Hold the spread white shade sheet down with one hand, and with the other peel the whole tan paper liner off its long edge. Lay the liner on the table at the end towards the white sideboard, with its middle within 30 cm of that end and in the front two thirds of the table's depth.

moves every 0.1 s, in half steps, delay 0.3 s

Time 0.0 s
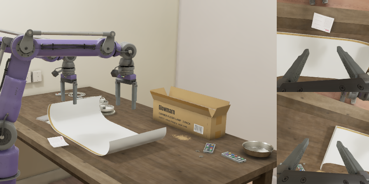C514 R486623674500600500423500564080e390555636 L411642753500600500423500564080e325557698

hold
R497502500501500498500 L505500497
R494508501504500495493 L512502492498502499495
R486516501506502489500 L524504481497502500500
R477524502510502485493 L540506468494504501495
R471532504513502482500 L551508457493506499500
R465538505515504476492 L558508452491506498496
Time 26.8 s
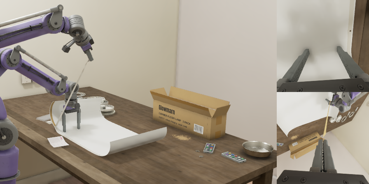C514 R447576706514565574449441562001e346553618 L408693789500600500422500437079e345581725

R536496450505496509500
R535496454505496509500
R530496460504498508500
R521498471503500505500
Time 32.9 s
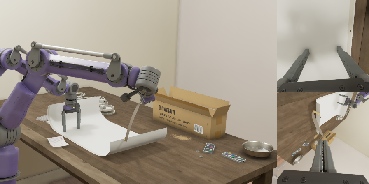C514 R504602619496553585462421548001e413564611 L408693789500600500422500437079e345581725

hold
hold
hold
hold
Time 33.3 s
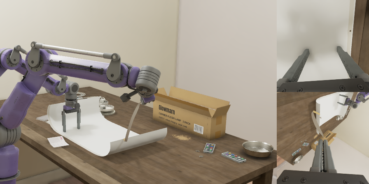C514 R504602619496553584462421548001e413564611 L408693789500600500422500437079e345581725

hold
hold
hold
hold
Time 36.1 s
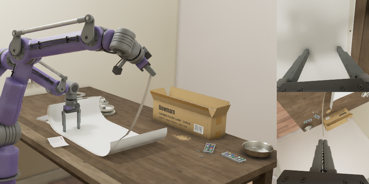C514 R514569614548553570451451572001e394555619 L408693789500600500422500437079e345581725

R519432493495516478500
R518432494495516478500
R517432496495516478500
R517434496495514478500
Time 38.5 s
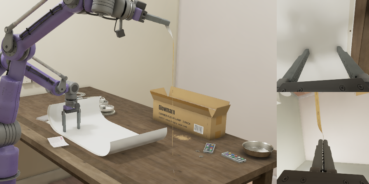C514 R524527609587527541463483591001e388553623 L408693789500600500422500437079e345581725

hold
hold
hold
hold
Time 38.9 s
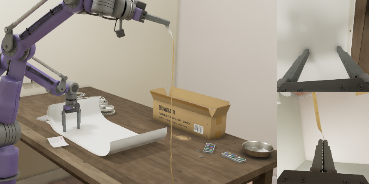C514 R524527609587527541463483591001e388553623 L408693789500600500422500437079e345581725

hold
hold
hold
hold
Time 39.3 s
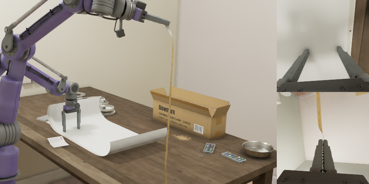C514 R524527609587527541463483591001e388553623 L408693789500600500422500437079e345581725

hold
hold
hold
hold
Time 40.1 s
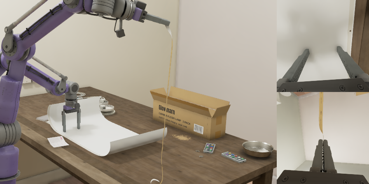C514 R524527609587527541463483591001e388553623 L408693789500600500422500437079e345581725

hold
hold
hold
hold
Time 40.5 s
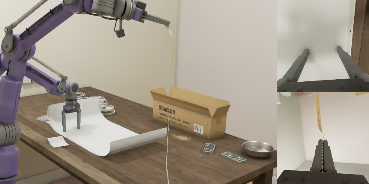C514 R524527609587527541463483591001e388553623 L408693789500600500422500437079e345581725

hold
hold
hold
hold
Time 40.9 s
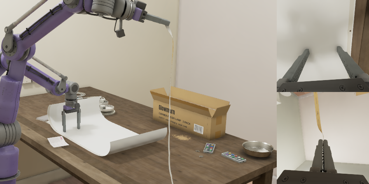C514 R524527609587527541463483591001e388553623 L408693789500600500422500437079e345581725

hold
hold
hold
hold
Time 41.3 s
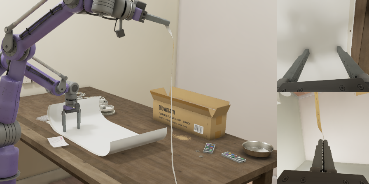C514 R524527609587527541463483591001e388553623 L408693789500600500422500437079e345581725

hold
hold
hold
hold
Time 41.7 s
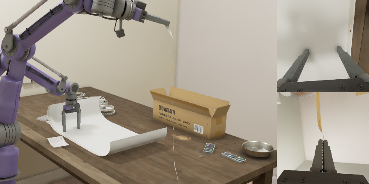C514 R524527609587527541463483591001e388553623 L408693789500600500422500437079e345581725

hold
hold
hold
hold
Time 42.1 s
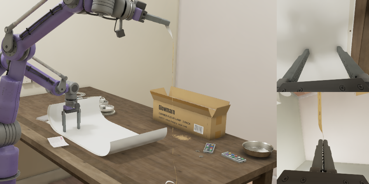C514 R524527609587527541463483591001e388553623 L408693789500600500422500437079e345581725

hold
hold
hold
hold
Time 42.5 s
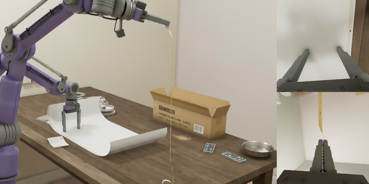C514 R524527609587527541463483591001e388553623 L408693789500600500422500437079e345581725

hold
hold
hold
hold
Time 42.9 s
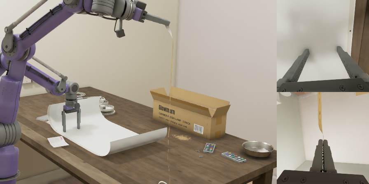C514 R524527609587527541463483591001e388553623 L408693789500600500422500437079e345581725

R506508508499500502500 L500506500
R513518516 L500500500
R523536529496502502500 L502490501
R532550540495502503500 L500478500
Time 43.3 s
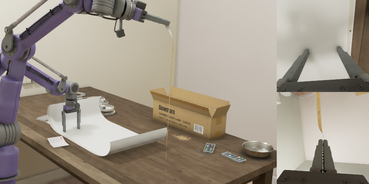C514 R525527609587527541463483591001e388553623 L408693789500600500422500437079e345581725

R540562549495502503500 L501464496
R546570554495502503500 L505452491
R546572557492502504500 L507438485
R546572557492502504500 L508428481
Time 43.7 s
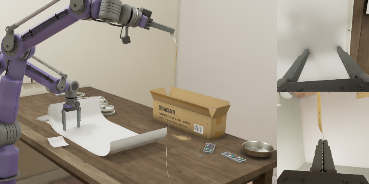C514 R532537617587530539464485592001e387553625 L408688789500600500422500437080e344579724

R548572555493502505500 L511424478
R548574555493502505500 L512422476
R548576555492502506500 L512418473
R548576552492502506500 L510418475
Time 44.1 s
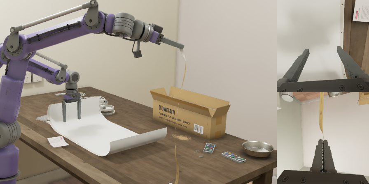C514 R542553630587534536466489593001e389554627 L409673785500600500422500437080e340573718

R547576550492500506500 L509426476
R549578548491500508500 L509436479
R549580548491500511500 L507454485
R549580548491500511500 L505472491
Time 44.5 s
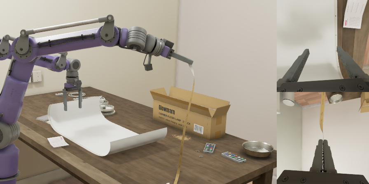C514 R553570641586540533467492594001e397556628 L412655780500600500422500437080e336567713

R549580548491500511500 L503488497
R549578548491500511500
R546578548491500511500
R542580550492498509500
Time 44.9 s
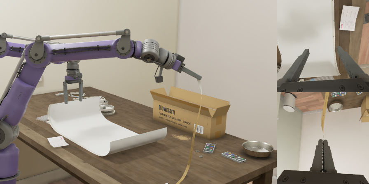C514 R564588652582548530468496595001e409562630 L413648777500600500422500437080e335566711

R531582554492498509500
R521582556494496511500
R511582559494496511500
R506582562495496509500
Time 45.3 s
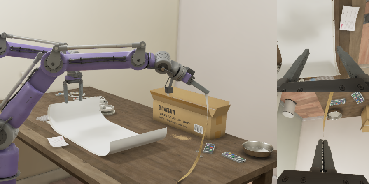C514 R573606663578556528467499594001e421571634 L413648777500600500422500437080e335566711

R502584564497494510500
R499584561497494510500
R491584555495494509500
R479584547495494509500
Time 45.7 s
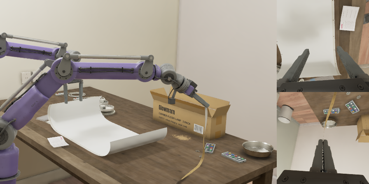C514 R575624676573563529463500593001e428578638 L413648777500600500422500437080e335566711

R464584540495494509500
R452584533495494509500
R447584526497494510500
R446584525497494510500
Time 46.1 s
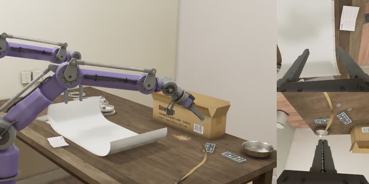C514 R571643687567568530459500591001e430582643 L413648777500600500422500437080e335566711

R448580516495494509500
R448574509495496509500
R453568500496496507500
R456564490496496507500
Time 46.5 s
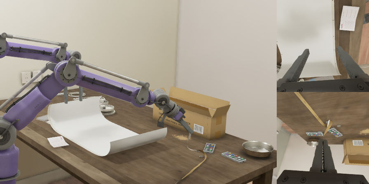C514 R559661692561573531455500589001e428581645 L413648777500600500422500437080e335566711

R459560484496496507500
R463556482496496505500
R467550483496498505500
R469544484
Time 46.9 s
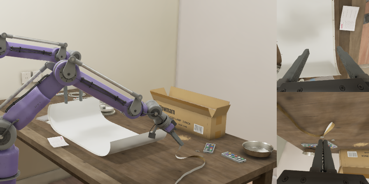C514 R549675691556577531453500588001e427580646 L413648777500600500422500437080e335566711

R475536487497498503500
R481530489
R485524490
R486518491
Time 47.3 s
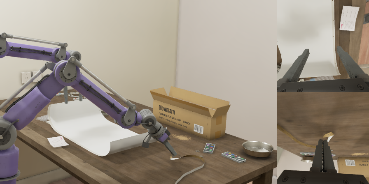C514 R543685688554578530451500587001e428581646 L413648777500600500422500437080e335566711

R491514495
R495508496
R498504499
hold
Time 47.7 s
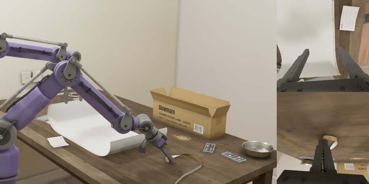C514 R540690686554579530451500587001e428581646 L413648777500600500422500437080e335566711

hold
hold
hold
hold
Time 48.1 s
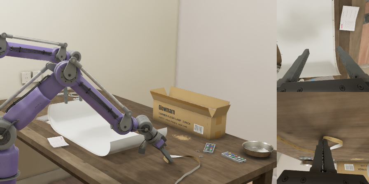C514 R539690686554579530451500587001e428581646 L413648777500600500422500437080e335566711

hold
R500502500500500500529
hold
hold
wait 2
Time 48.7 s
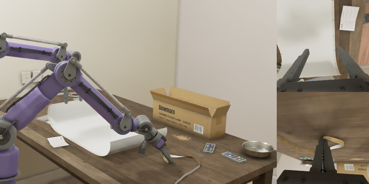C514 R539690686554579530451500587001e428581646 L413648777500600500422500437080e335566711

hold
hold
hold
hold
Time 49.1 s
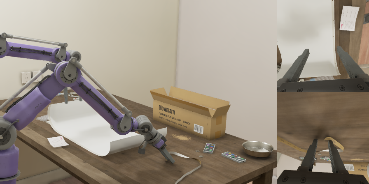C514 R539690686554579530451500587030e428581646 L413648777500600500422500437080e335566711

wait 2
R500496500
R500492500
R500484500
R500474500500500500504
R498462499
R495452496500500500516
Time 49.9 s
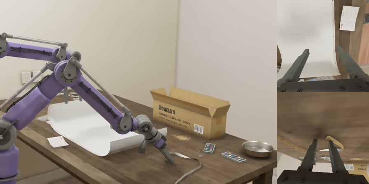C514 R539689686554579530451500587030e427580646 L413648777500600500422500437080e335566711

R491442492
R485434487500500500517
R482428485
R478426482500500500514
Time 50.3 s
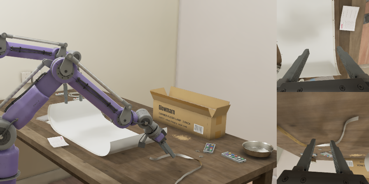C514 R539680685554579530451500587047e422575644 L413648777500600500422500437080e335566711

R478430482
R482440485501500498504
R486456489
R492472494
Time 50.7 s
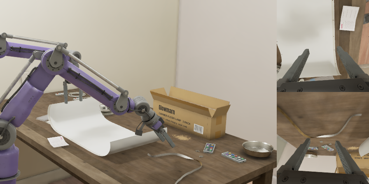C514 R534664682554579530451500587075e412566640 L413648777500600500422500437080e335566711

R497486497
hold
hold
hold
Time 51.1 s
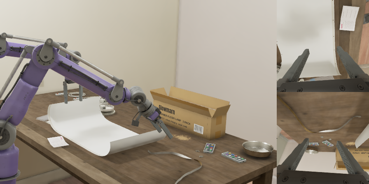C514 R532655680554579530451500587079e408563639 L413648777500600500422500437080e335566711

hold
hold
R498500499
hold
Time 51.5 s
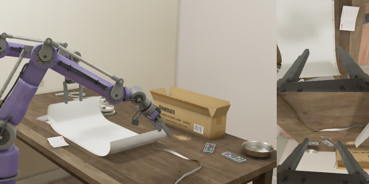C514 R532655680554578530451500587079e408563639 L413648777500600500422500437080e335566711

hold
hold
hold
hold
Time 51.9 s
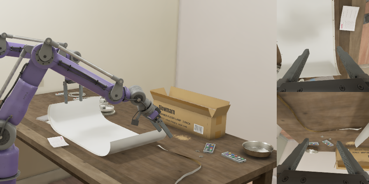C514 R531655680554578530451500587079e407563639 L413648777500600500422500437080e335566711

hold
hold
hold
hold
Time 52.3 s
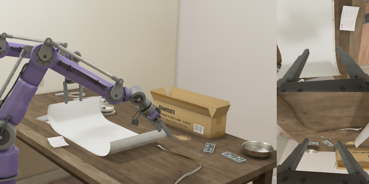C514 R531655680554578530451500587079e407563639 L413648777500600500422500437080e335566711

hold
hold
hold
hold
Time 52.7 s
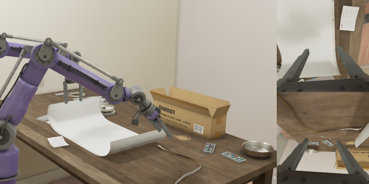C514 R531655680554578530451500587079e407563639 L413648777500600500422500437080e335566711

done
